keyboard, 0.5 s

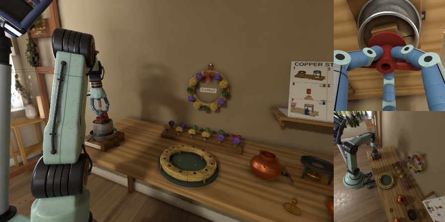R -373 268 825, 5 100 2, -42 0 91, 19, tips 0 -19 144, 11 5 145, -20 10 147. Base. Camera 456, 1 28 96, 100 -3 0

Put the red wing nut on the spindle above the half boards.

> d1 f1 w4 e52 x15
